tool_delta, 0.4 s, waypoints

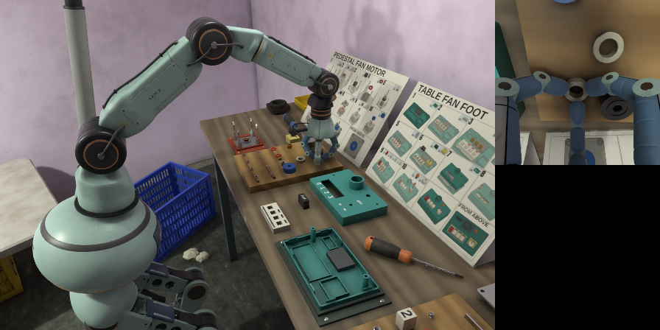R 169 602 1037, -5 100 -1, 23 2 97, 22, tips 0 -20 132, 16 9 133, -16 9 132. Base. Camera 633, -5 50 87, 100 9 0

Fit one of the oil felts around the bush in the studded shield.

R500500489500500500485t500504498i493497496m506497497
